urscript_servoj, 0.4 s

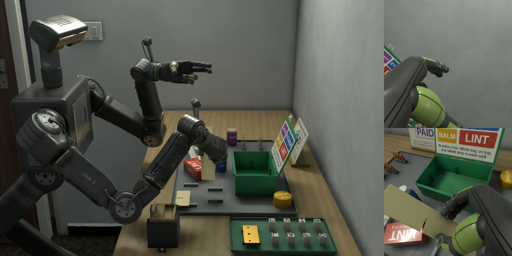R joints 48 13 -26 98 53 -89 53, 517 0 145, -26 64 -73, 97 17 -19, 30, tips 15 24 124, 24 68 125, 7 71 126, -10 43 56, -22 42 51. L joints 52 6 -23 134 15 -82 115, 465 6 429, 42 -90 8, -91 -42 0, 96, tips 15 12 123, 24 -105 124, 6 -106 125, -10 -40 66, -21 -39 60. Torso joints 328. Base. Camera 517 -1423 778, -4 93 -35, 100 3 -2
servoj([0.8348, 0.2355, -0.4615, 1.7184, 0.9321, -1.5533, 0.9247]) # right
rq_move(176) # right
set_thumb([0.015, 0.024, 0.124]) # right
set_index([0.024, 0.068, 0.125]) # right
set_middle([0.007, 0.071, 0.126]) # right
set_ring([-0.010, 0.043, 0.056]) # right
set_little([-0.022, 0.042, 0.051]) # right
servoj([0.9122, 0.1084, -0.4083, 2.3371, 0.2603, -1.4383, 2.0029]) # left
rq_move(0) # left
set_thumb([0.015, 0.012, 0.123]) # left
set_index([0.024, -0.105, 0.124]) # left
set_middle([0.006, -0.106, 0.125]) # left
set_ring([-0.010, -0.040, 0.066]) # left
set_little([-0.021, -0.039, 0.060]) # left
set_torso([0.328])
set_base([0.000, 0.000, 0.0000])

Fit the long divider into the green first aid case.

servoj([0.8364, 0.2354, -0.4611, 1.7177, 0.9333, -1.5545, 0.9230]) # right
rq_move(214) # right
set_thumb([0.016, 0.034, 0.122]) # right
set_index([0.023, 0.065, 0.125]) # right
set_middle([0.006, 0.065, 0.124]) # right
set_little([-0.021, 0.041, 0.052]) # right
servoj([0.9382, 0.2120, -0.4813, 2.3535, 0.2551, -1.4203, 2.0008]) # left
rq_move(48) # left
set_thumb([0.015, -0.001, 0.124]) # left
set_index([0.024, -0.090, 0.125]) # left
set_middle([0.006, -0.093, 0.125]) # left
set_base([0.000, 0.000, 0.0001])
